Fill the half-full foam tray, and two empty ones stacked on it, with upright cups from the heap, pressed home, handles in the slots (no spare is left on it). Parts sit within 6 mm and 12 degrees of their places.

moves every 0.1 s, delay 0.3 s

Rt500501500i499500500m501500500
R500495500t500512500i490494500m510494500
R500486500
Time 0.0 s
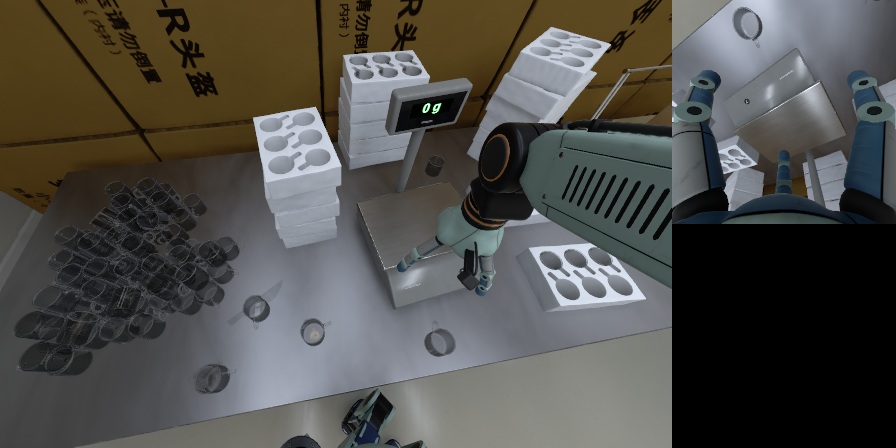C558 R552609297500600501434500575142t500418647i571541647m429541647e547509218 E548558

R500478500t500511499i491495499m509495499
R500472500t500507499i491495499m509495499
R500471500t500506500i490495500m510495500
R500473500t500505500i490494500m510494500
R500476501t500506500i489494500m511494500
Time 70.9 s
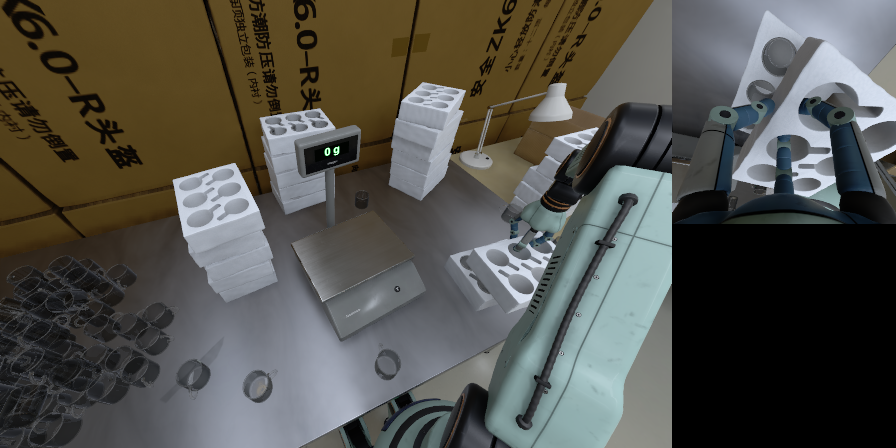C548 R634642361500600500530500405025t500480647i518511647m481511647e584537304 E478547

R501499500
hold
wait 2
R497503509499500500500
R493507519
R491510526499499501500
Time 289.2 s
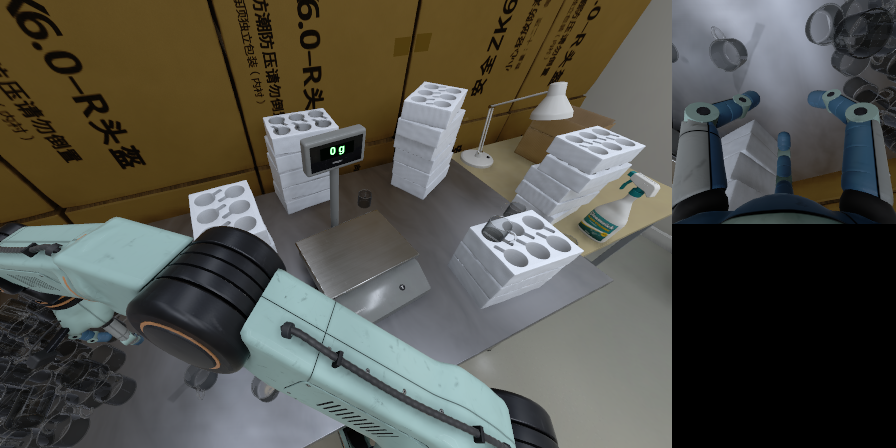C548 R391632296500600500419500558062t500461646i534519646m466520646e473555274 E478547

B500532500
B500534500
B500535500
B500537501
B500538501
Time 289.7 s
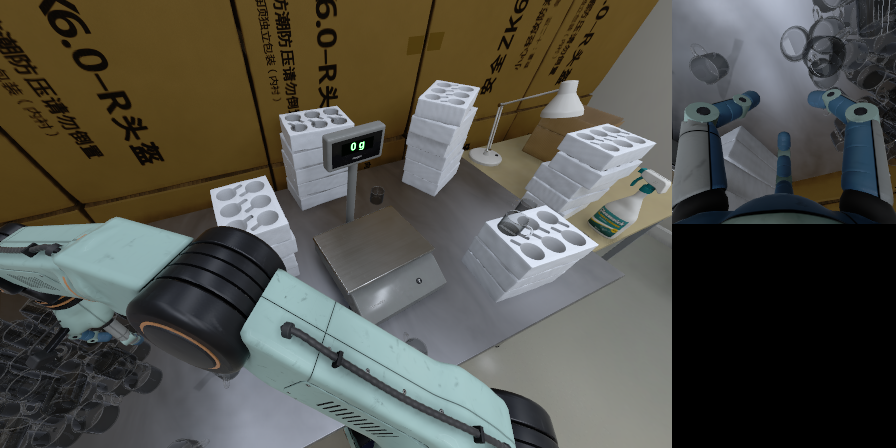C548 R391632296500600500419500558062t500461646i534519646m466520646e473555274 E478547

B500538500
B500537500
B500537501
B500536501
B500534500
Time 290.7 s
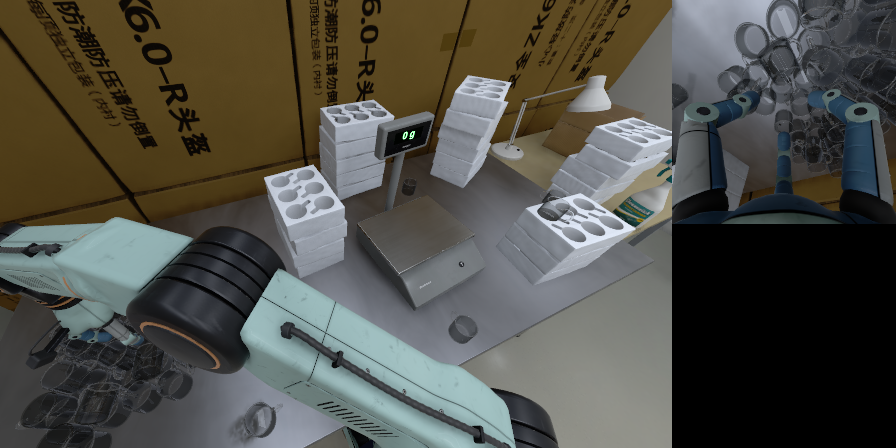C548 R391632296500600500419500558062t500461646i534519646m466520646e473555274 E478547

B500516501
B500512500
B500508500
B500504500
hold
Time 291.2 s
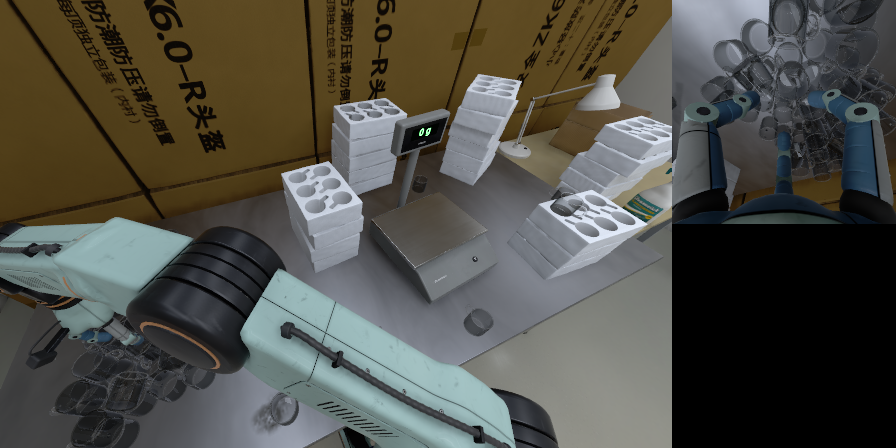C548 R391632296500600500419500558062t500461646i534519646m466520646e473555274 E478547

hold
hold
hold
R500502500
R499509500
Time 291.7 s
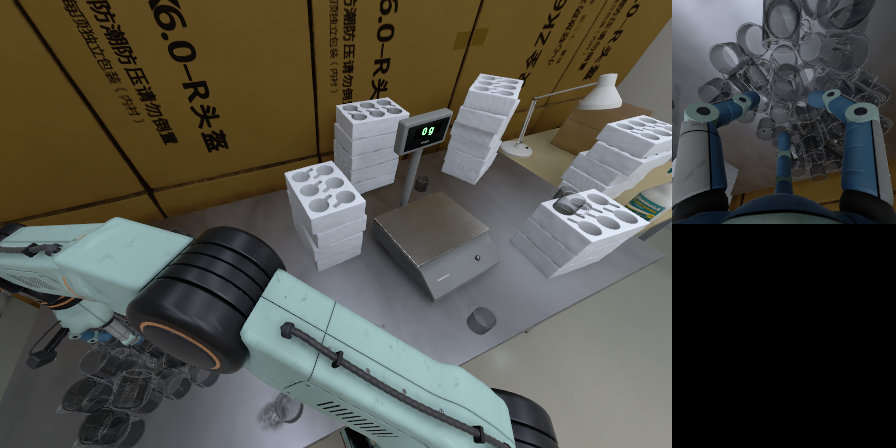C548 R391632296500600500419500558062t500461646i534519646m466520646e473555274 E478547

R498519500500501500500
R498526499
R498529499500501500500
R498527500
R499523500
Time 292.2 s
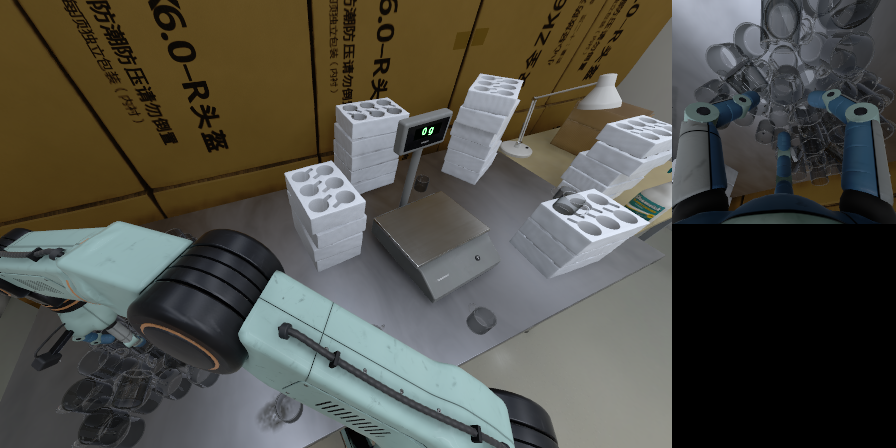C548 R390636296500600500419500559062t500461646i534519646m466520646e472556274 E478547

R500516500
R500511500
R500506500
hold
hold
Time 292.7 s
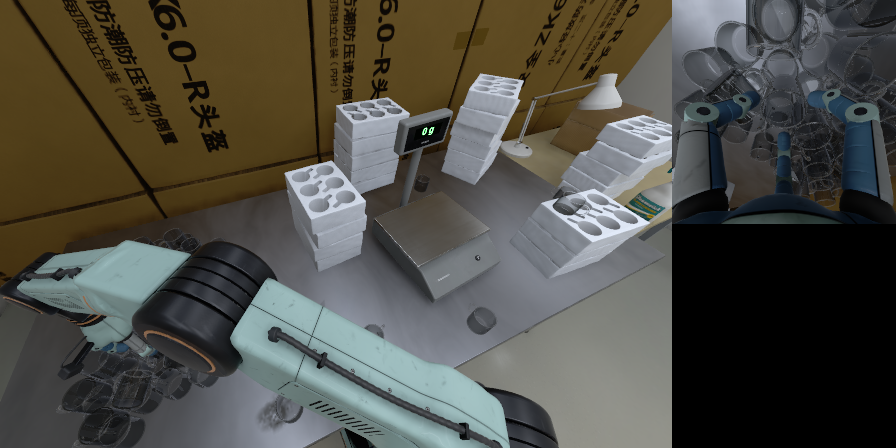C548 R390649296500600500419500559062t500461646i534519646m466520646e470561275 E478547

Rt500505500i496498500m504498500
hold
Ri496498500m504498500
Rt500499500i501500500m504498500
Ri501500500m504498500
Rt500503499i496498499m503498499
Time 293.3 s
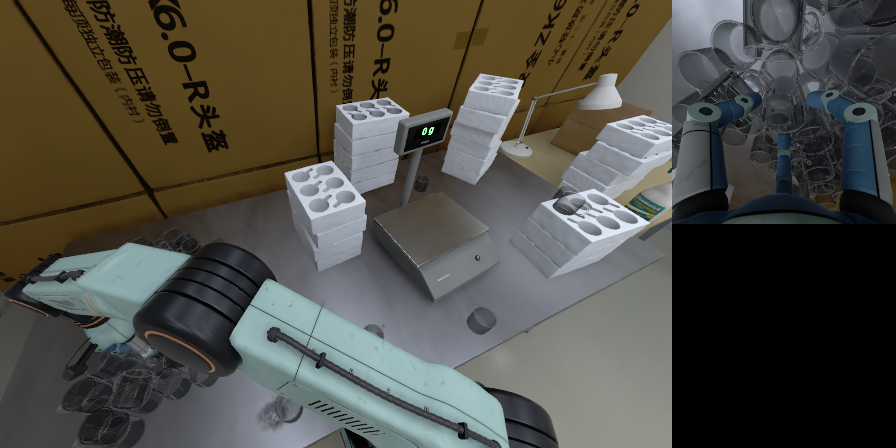C548 R390651296500600500419500559057t500464646i532518646m468518646e469562275 E478547

Rt500508499i490495498m507496498
Rt500512497i486492496m511493496
R500498500m512493496
R500488500
R500476500
R501464500
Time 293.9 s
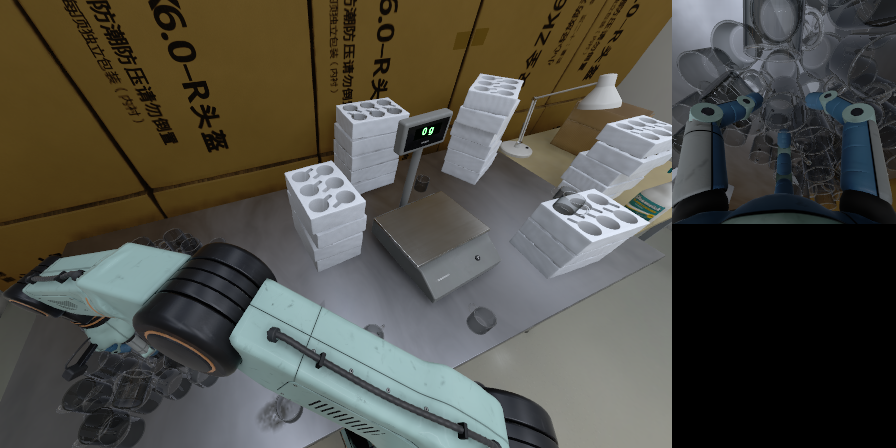C548 R390651296500600500419500559053t500465646i530518646m471517646e469562275 E478547

R504457501500502500500
R519457504500506500500
R536463507500511500500
R552473511500516500500
R560484513500519499500
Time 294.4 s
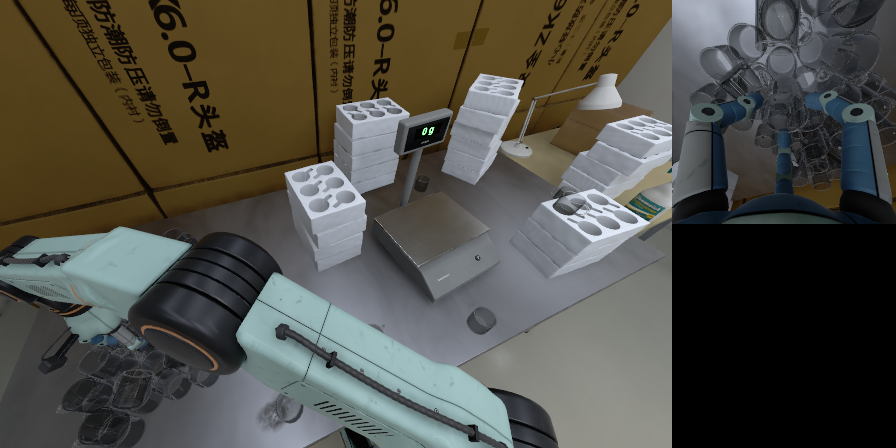C548 R390636296500600500420500560053t500466646i530518646m471517646e473556274 E478547

R563489514499520499500
R565491514499520499500
R564492514500520499500
R564491514500520499500
R563491513500520499500
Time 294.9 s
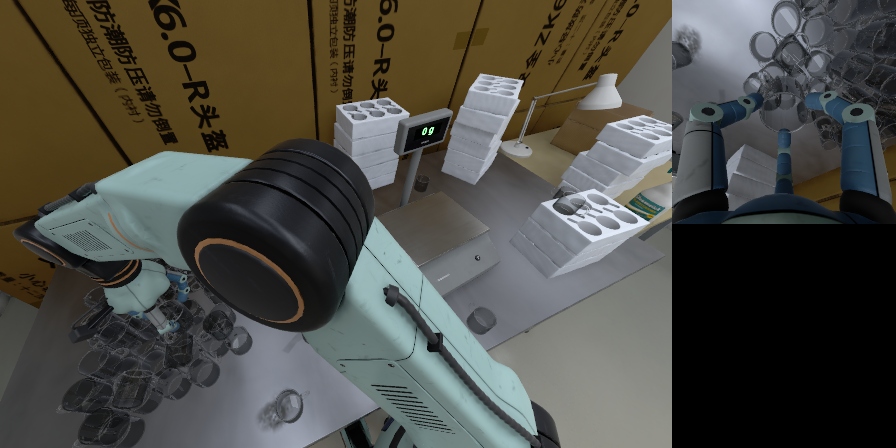C548 R418623302499600500441500581052t500466646i530518646m471517646e495531275 E478547

R564492514500520499500
R565492514500520499500
R563492514500520499500
R565492514500520499500
R564492514500520499500
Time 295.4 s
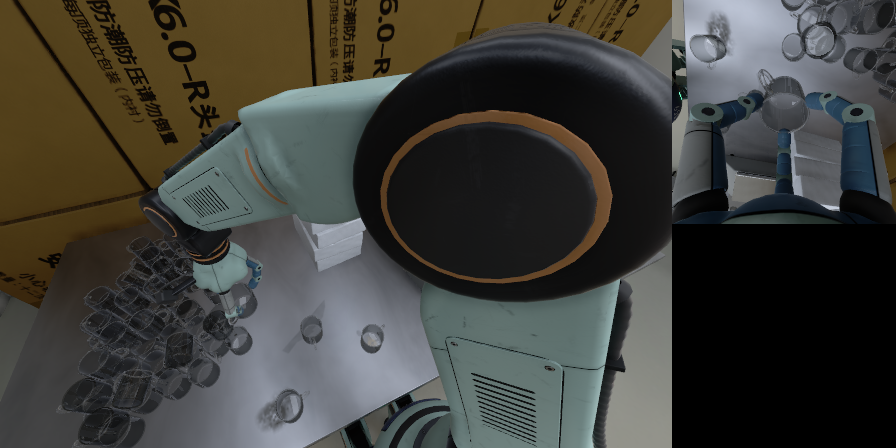C548 R453619309499600500476500597052t500466646i530518646m471517646e521516272 E478547

R564491514500520498500
R564491514500520498500
R563492515500520499500
R563492516500520499500
R563492516500520499500
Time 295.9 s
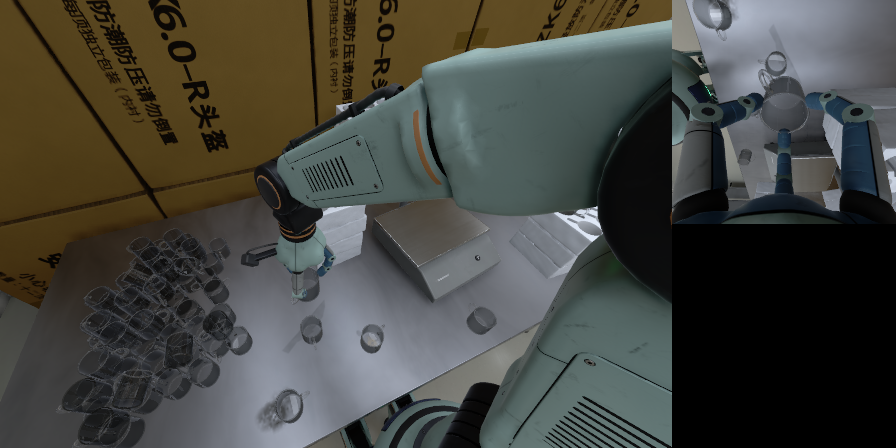C548 R488615316499600500513500599052t500466646i530518646m471517646e541510262 E478547

R564492516500520498500
R564492515500519498500
R564492515500520498500
R565492514500520498500
R565492514500520499500
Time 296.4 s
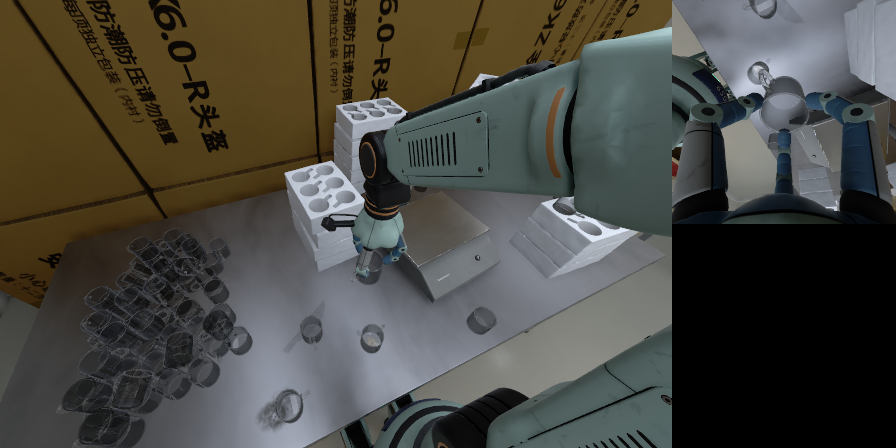C548 R522610324499600500549501587052t500466646i530518646m471517646e546508251 E478547

R566492513500520499500
R567492513500520498500
R565492513500520498500
R566492514500521498500
R564493514500520498500
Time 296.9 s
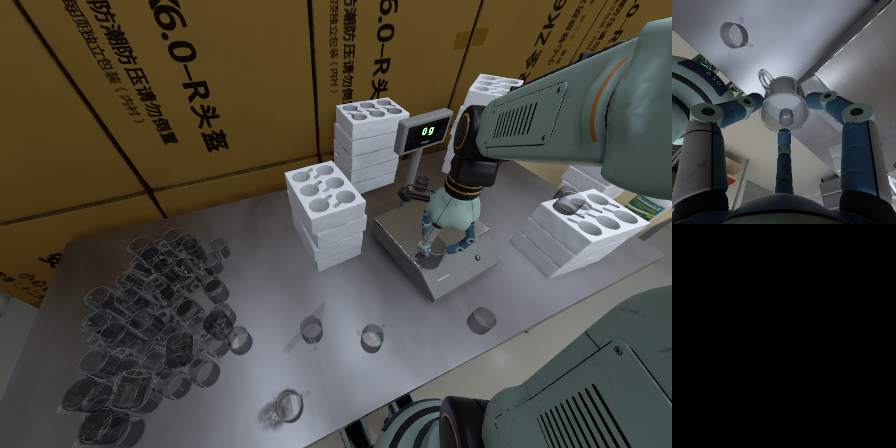C548 R557606331498600500577502563052t500466646i530518646m471517646e543508254 E478547

R565493514500519498500
R567492515500520499500
R566493515500520499500
R566493514500520498500
R565493514500520498500
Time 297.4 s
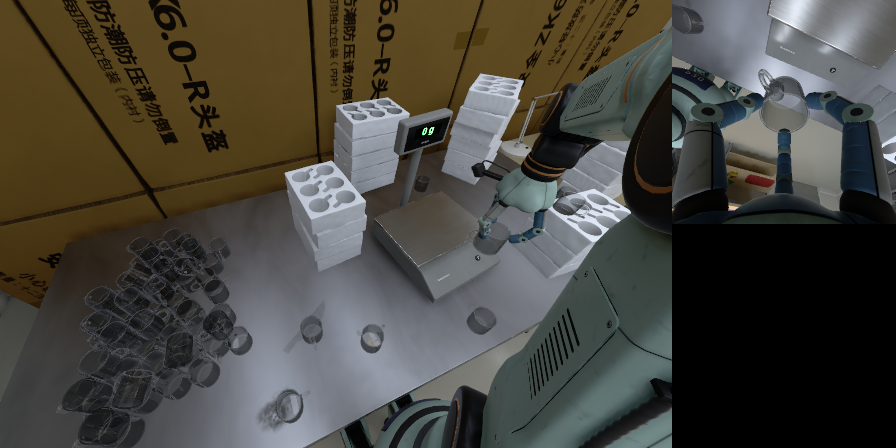C548 R592601338499600500595501530052t500466646i530518646m471517646e550511269 E478547

R559494513500518499500
R554495512500516499500i487493496m512494496
R548495510500514499500
R539496508500512499500
R531497507501510499500
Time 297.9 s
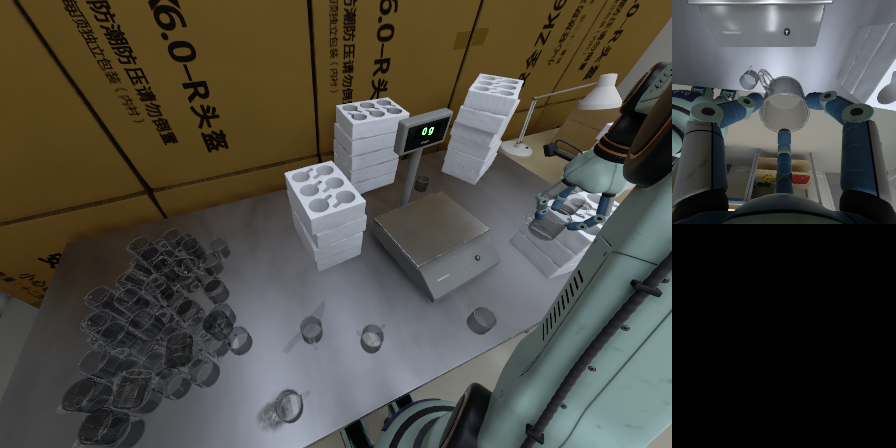C548 R626597346499600500600501494052t500466646i530518646m471517646e568518284 E478547

R523498505501507499500
R513499502500504499500
hold
hold
hold
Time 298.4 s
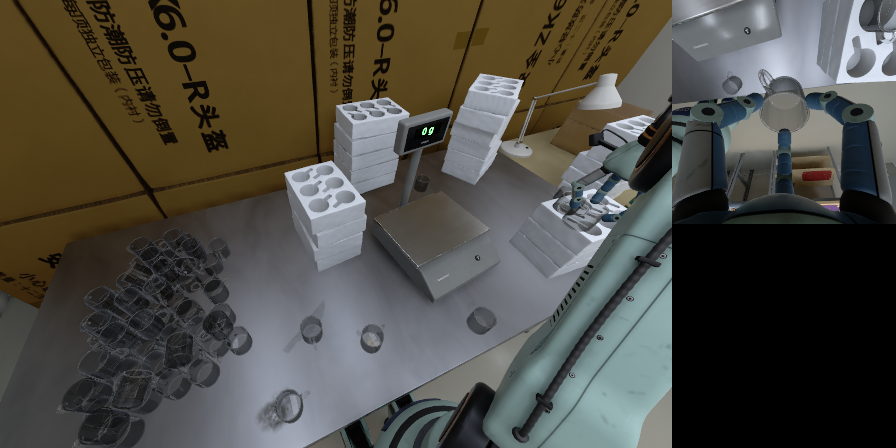C548 R646595350499600500596501473052t500466646i530518646m471517646e583527291 E478547

hold
B500498500
B500494500
B500490500
R501500501 B500485500
